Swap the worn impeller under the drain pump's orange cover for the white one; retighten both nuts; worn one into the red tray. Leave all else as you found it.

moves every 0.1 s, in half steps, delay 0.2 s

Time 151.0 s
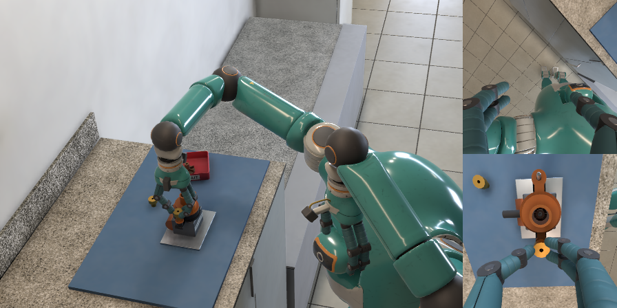C538 R453809589500600500593500464014t500484644i512515646m488516646e487758655 L542745490499600500460500592092t500555645i512446647m488446647e578724435

R502500501500604500500
R502500501498606499500t500516494i500488496m500488496
R500500500498606499500t500515494
R500500500500604500500
R501500498500604500500e501492498
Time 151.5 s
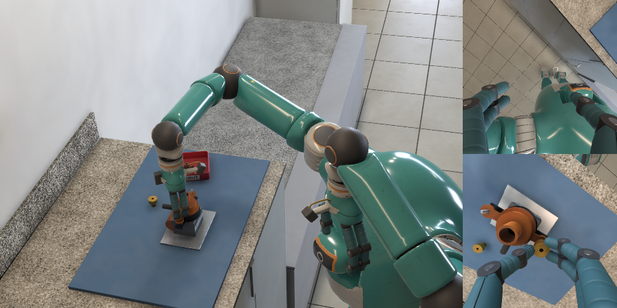C538 R454809589500600500523500403014t500484645i512515646m488516646e488756655 L542745490499600500460500592092t500555645i512446647m488446647e578724435

R501502498500606500500t500517493i500486495m500487495
R500500500500606500500t500514494i500489496m500489496
R500500500500604500500t500516493i500488495m500488495
R500502500500604500500t500517493i500487495m500487495
R500502500500604500500t500518492i500486494e501492498
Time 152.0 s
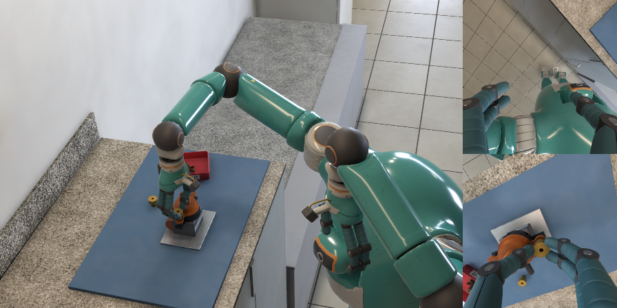C538 R454809589500600500432500426014t500484645i512515646m488516646e488755655 L542746490499600500460500592092t500555645i512446647m488446647e578724435

R498502499498606499500
R498502499497606501500
R498502499500604500500
R498502499500604500500
R498502499500606500500
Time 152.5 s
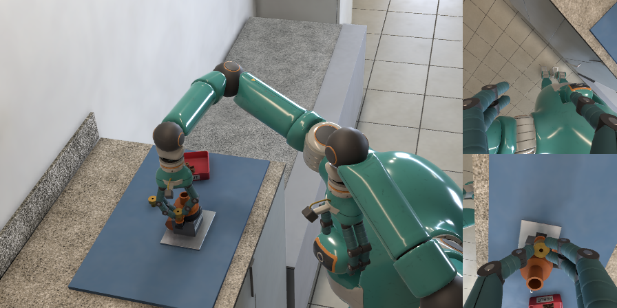C538 R454809588500600500401500515014t500484645i512515646m488515646e488754655 L542745490499600500460500592092t500555645i512446647m488446647e578724435

R497502501500606500500e501492498
R499502502498598499500
R499502502500562500500
R499502502500522500500
hold
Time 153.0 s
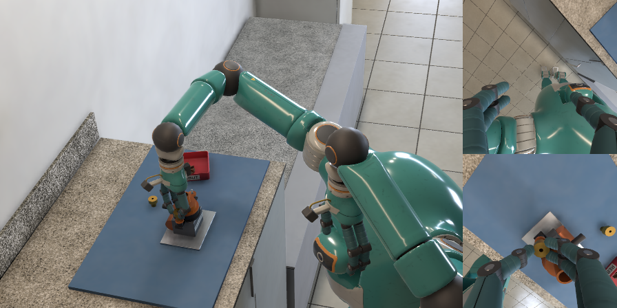C538 R454809588500600500451500587014t500484645i512515646m488515646e488753654 L542745490499600500460500592092t500555645i512446647m488446647e578724435

hold
R499500502t500509497i500493498m500493498
R499498502500492500500t500501500i500499500m500499500
R502488501500452500500t500499500i500501500m500502500
R502480501500408500500t500498500i500503500m500503500
R502484501502388501500t500497499i500503499m500504499
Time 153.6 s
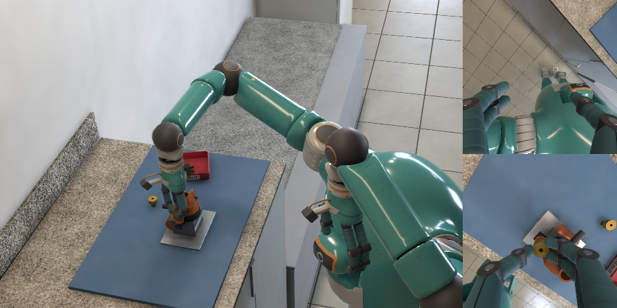C538 R454809588500600500454500589015t500483645i512515646m488516646e488753654 L542746490499600500460500592092t500555645i512446647m488446647e578724435

R502496501502384501500t500496500i500505500m500504500
R500500500500384500500t500496500i500505500m500504500e502496501
R499500502500384500500
R499498502502384501500t500498500
R501500503502382501500
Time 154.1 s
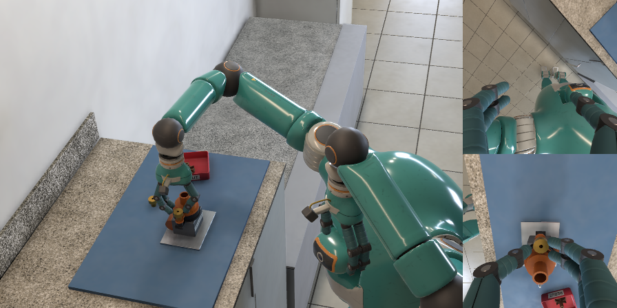C538 R454806588500600500401500511025t500479645i512520646m488520646e488753655 L542745490499600500460500592092t500555645i512446647m488446647e578724435

R499500502500382500500
R499500502500384500500
R497500501502384501500
R498500499502384501500e498502499
R498502499503384499500
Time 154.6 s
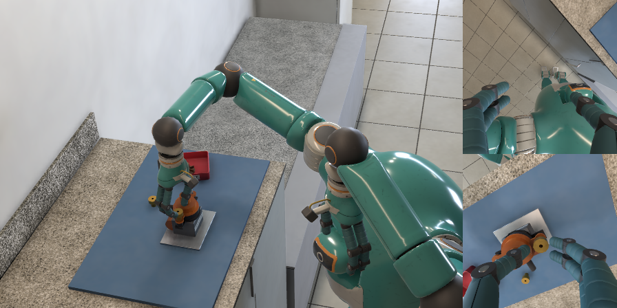C538 R454806589500600500444500417028t500477645i512522646m488522646e488755655 L542745490499600500460500592092t500555645i512446647m488446647e578724435

R498500499500384500500
R498502499500384500500
R500500500500384500500e500500500
R500500500502384501500
R498498499502384501500
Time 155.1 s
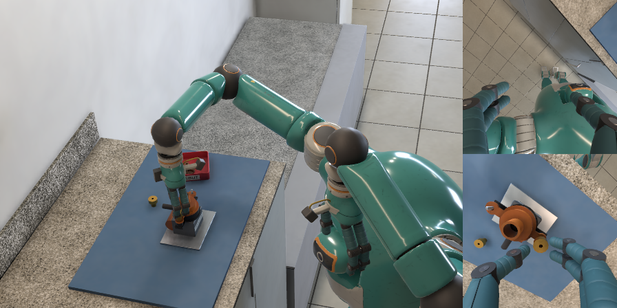C538 R453806589500600500547500412028t500477645i512522646m488522646e487756655 L542746490499600500460500592092t500555645i512446647m488446647e578724435

R499502497502382501500
R499502497500382500500
R501506498500384500500e501502503
R500508500502392501500
R500506500502432501500
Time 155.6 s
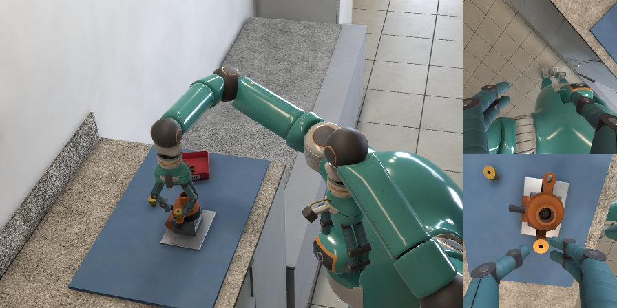C538 R453806588500600500600500500028t500477645i512522646m488522646e487758655 L542746490499600500460500592092t500555645i512446647m488446647e578724435

R498502499500476500500
hold
R500500500500500500500
Rt500504500i500496500m500497500
R501504498m500496500
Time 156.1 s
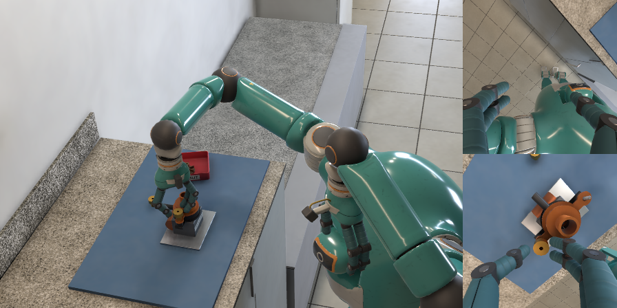C538 R453807588500600500587500550028t500477645i512522646m488522646e486758654 L542745490499600500460500592092t500555645i512446647m488446647e578724435

R501510498500502500500t500504500i500496500
R502508501500510500500t500504500i500496500m500496500
R501502503500524500500t500504500i500496500m500496500
R499500502500556500500t500499500i500501500m500496500
R499502502498588499500t500506498i500496499m500497499
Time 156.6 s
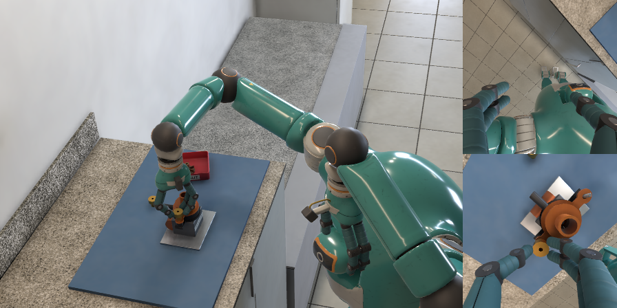C538 R453809588500600500589500545019t500481645i512518646m488518646e486759655 L542745490499600500460500592092t500555645i512446647m488446647e578724435

R499502502498602499500t500519492i500486495m500488495e505490503
R501500503500604500500t500522490i500483494m500485494
R502500501500604500500t500520491i500485494m500487495
R502500501500604500500t500518491
R502500501498604499500t500517493i500487495m500489496
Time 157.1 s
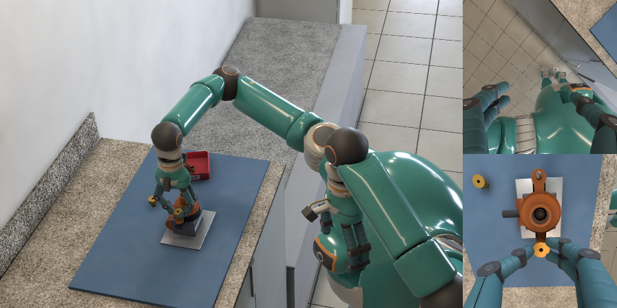C538 R453809589500600500593500464015t500484645i512516646m488515646e487757655 L542745490499600500460500592092t500555645i512446647m488446647e578724435

R502500501498604499500t500516493i500488495
R502500501500606500500
R503500499500606500500e503492502
R503500499500604500500
R503500499500604500500
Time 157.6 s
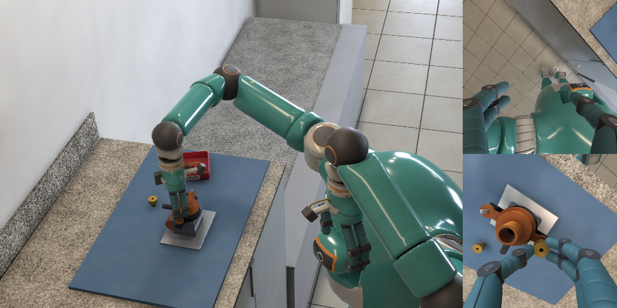C538 R454809589500600500523500403015t500484645i512516646m488515646e487757655 L542745490499600500460500592092t500555645i512446647m488446647e578724435

R501500498498604499500
R501500498498604499500
R501500498500606500500t500517492i500487495m500488495e502494501
R501500498500606500500t500516493i500488495m500489496
R501500498500604500500
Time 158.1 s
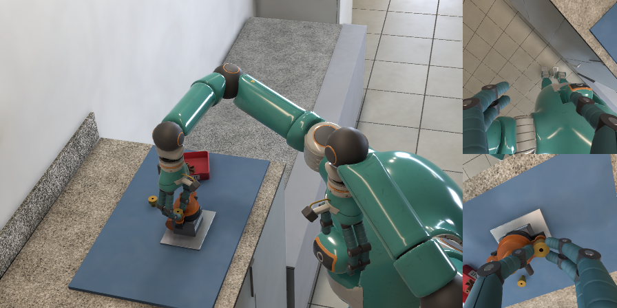C538 R454809589500600500433500426015t500484645i512516646m488515646e488756655 L542745490499600500460500592092t500555645i512446647m488446647e578724435

R501500498498604499500
R499502497498606499500e501492498
R499502497500606500500
R498500499500604500500t500517492i500486495m500488495
R498502499500604500500t500516493i500487496
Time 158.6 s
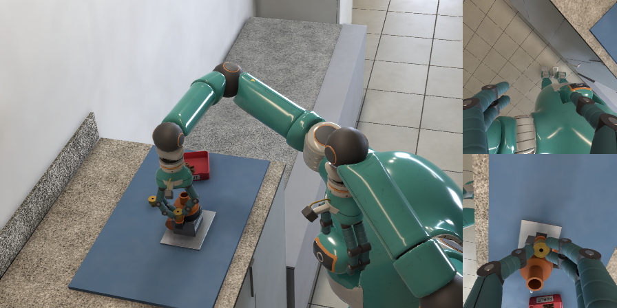C538 R454809588500600500401500515015t500484645i512516646m488515646e488754655 L542745490499600500460500592092t500555645i512446647m488446647e578724435

R498502499500606500500
R498502499500598500500t500518492i500486495
R500502500500562500500t500520490i500484493m500486494
Rt500517492i500486494m500488495
Rt500519491i500484494m500486495
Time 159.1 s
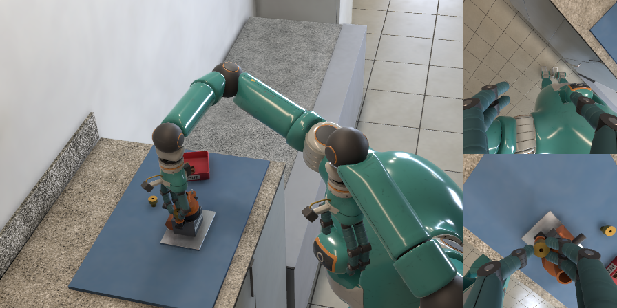C538 R454809588500600500451500587015t500484645i512516646m488515646e488754654 L542745490499600500460500592092t500555645i512446647m488446647e578724435

Rt500522489i500482493m500484493
R500500500t500518492i500485495m500487495
Rt500506498i500495499m500495499
R500496500500492500500t500499500i500501500m500501500
R500488500500452500500t500498500i500502500m500502500e503492502
R502480501500410500500t500497500i500503500m500503500e505492503
R502484501499388502500t500497500m500503500e503496502
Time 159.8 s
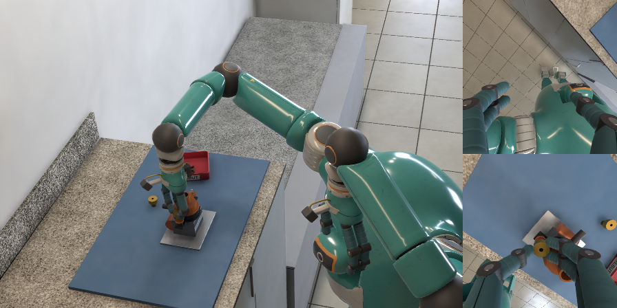C538 R454809588500600501453499588017t500483645i512517647m488516646e488754654 L542746490499600500460500592092t500555645i512446647m488446647e578724435

R501496503500384500500t500497500i500503500m500503500
R499500502500384500500t500497500m500503500
R497498501500384500500i500502500m500503500
R499500502502384501500t500498500
R501500503502384501500i500501500
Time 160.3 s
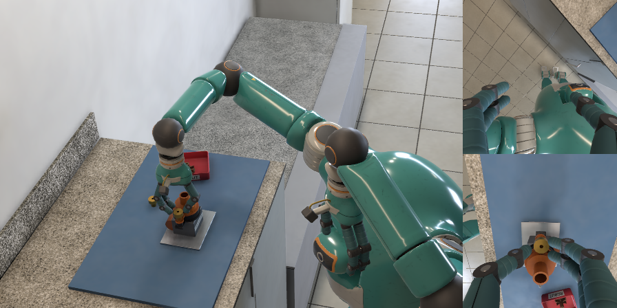C538 R454806588500600500401500511025t500479645i512521646m488520646e488754655 L542746490499600500460500592092t500555645i512446647m488446647e578724435

R499500502502384501500e500500500
R499502502500382500500
R498500499500382500500
R498500499502384501500m500500501
R497500501502384501500
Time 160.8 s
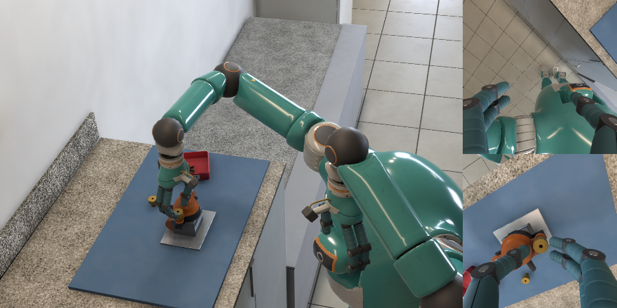C538 R454806589500600500444500417028t500477645i512522647m488522646e488755655 L542745490499600500460500592092t500555645i512446647m488446647e578724435

R500500500500384500500e500500500
R500500500500384500500
R498500499502384501500
R498500499502384501500
R498500499502384501500
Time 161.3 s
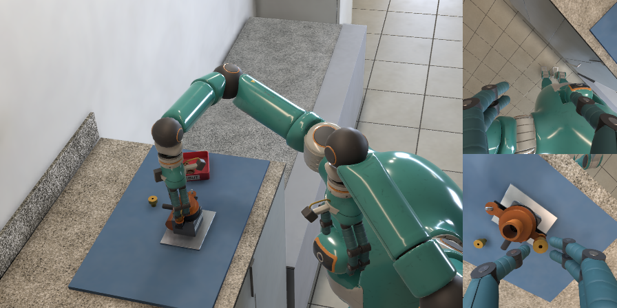C538 R454806589500600499547499412028t500477645i512522647m488522647e488756655 L542746490499600500460500592092t500555645i512446647m488446647e578724435

R498500499502384501500e497500496
R499502497500382500500
R501506498500382500500
R501512498502392501500
R500506500502432501500
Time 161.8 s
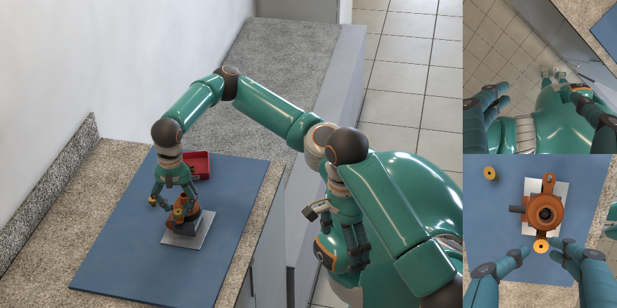C538 R453806588500600500600500500028t500477645i512522647m488522647e487757655 L542745490499600500460500592092t500555645i512446647m488446647e578724435

R500502500
R500500500500496500500
hold
hold
R500506500t500503501i500496500m500495500
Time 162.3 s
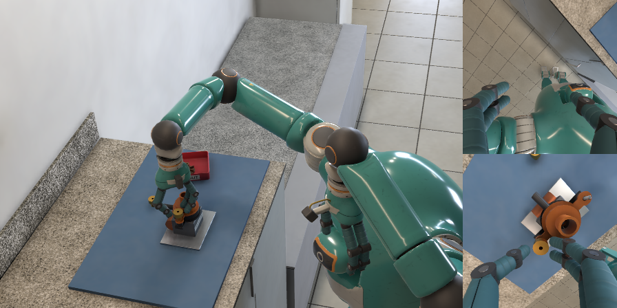C538 R453808588500600500587500550028t500477645i512522647m488522647e486759654 L542745490499600500460500592092t500555645i512446647m488446647e578724435

R500510500500502500500t500504501i500495500m500494500
R500508500500510500500t500504500i500495500m500494499
R500502500500524500500t500506500i500495500m500495500
R500500500498556499500t500504499i500498499m500497499e503492502
R500500500498588499500t500512495i500491497m500490496
R499500502500602500500t500521489i500484493m500483492
